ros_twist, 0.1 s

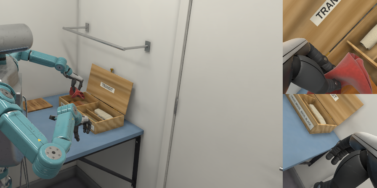R 403 -86 952, 12 13 -98, 66 73 17, 52, tips 15 13 124, 21 80 125, 4 80 125. L 469 528 937, 2 1 -100, -96 -29 -2, 2, tips 13 -30 125, 23 -47 125, 3 -48 126. Base. Camera 191 -1362 1675, 34 87 -36, 94 -33 9

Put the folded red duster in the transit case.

right_twist: {linear: {x: 0.000, y: 0.000, z: 0.000}, angular: {x: 0.00, y: 0.00, z: 0.00}}
right_gripper: {position: 0.052}
right_thumb: {thumb_x: 0.000, thumb_y: 0.000, thumb_z: 0.000}
right_index: {index_x: 0.000, index_y: 0.000, index_z: 0.000}
right_middle: {middle_x: 0.000, middle_y: 0.000, middle_z: 0.000}
left_twist: {linear: {x: 0.034, y: 0.037, z: -0.037}, angular: {x: 0.04, y: -0.03, z: 0.15}}
left_gripper: {position: 0.000}
left_thumb: {thumb_x: 0.000, thumb_y: 0.000, thumb_z: 0.000}
left_index: {index_x: 0.000, index_y: 0.000, index_z: 0.000}
left_middle: {middle_x: 0.000, middle_y: 0.000, middle_z: 0.000}
cmd_vel: {linear: {x: 0.000, y: 0.000}, angular: {z: 0.00}}
